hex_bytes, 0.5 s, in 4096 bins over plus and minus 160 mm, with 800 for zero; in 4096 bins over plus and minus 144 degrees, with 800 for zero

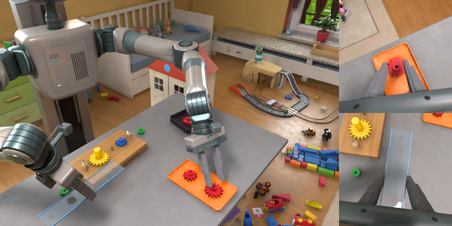R -246 612 531, 24 92 31, 79 0 -61, 53. L 142 679 630, 23 91 -36, -85 0 -53, 40. Base. Camera 738, 0 55 83, 100 1 0

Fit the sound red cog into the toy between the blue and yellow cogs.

8008008008008008009EF7A58028CD800800800B0F800800800
